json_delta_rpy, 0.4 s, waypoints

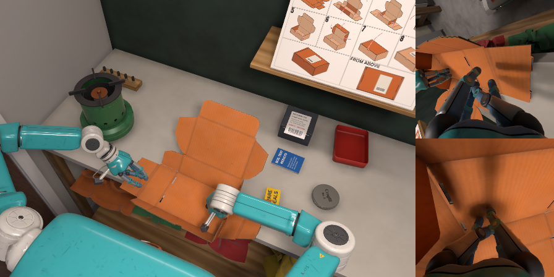R 423 -61 881, 30 21 -93, 75 55 37, 0, tips 0 22 111, 14 0 130, 0 25 131, -12 0 129. L 397 215 909, 6 -59 -81, -39 73 -56, 0, tips 0 -21 112, 18 0 130, 0 -24 129, -18 0 131. Base. Camera -75 -228 1945, 56 23 -80, 39 -92 1

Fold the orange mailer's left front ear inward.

{"right": {"position": {"x": -4.6, "y": -6.1, "z": -15.1}, "rotation": {"roll": -0.7, "pitch": 1.8, "yaw": -0.3}, "thumb": {"thumb_x": 0.0, "thumb_y": 1.0, "thumb_z": -1.5}, "index": {"index_x": 8.0, "index_y": 0.0, "index_z": -0.1}, "middle": {"middle_x": 0.0, "middle_y": -3.2, "middle_z": -1.1}, "ring": {"ring_x": -9.4, "ring_y": 0.0, "ring_z": 1.9}}, "left": {"position": {"x": -74.5, "y": 26.6, "z": -21.6}, "rotation": {"roll": -3.7, "pitch": -1.8, "yaw": -3.9}, "thumb": {"thumb_x": 0.0, "thumb_y": -0.8, "thumb_z": 0.2}, "index": {"index_x": 0.2, "index_y": 0.0, "index_z": 0.0}, "middle": {"middle_x": 0.0, "middle_y": 4.1, "middle_z": -0.5}, "ring": {"ring_x": 0.7, "ring_y": 0.0, "ring_z": -0.8}}}
